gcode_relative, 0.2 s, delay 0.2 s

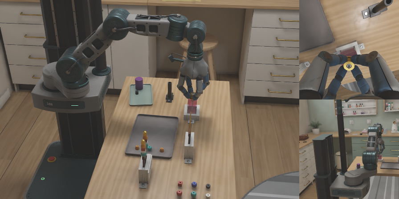R 210 592 903, 0 -1 -100, -42 91 0, 20, tips 0 -20 157, 19 0 157, 0 19 158, -20 0 157. Base. Camera 1625 594 1791, -83 -10 -54, -11 99 -2

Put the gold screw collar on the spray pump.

G91 G1 X0.0 Y0.0 Z0.0 A0.0 B0.0 C0.0 S4.9
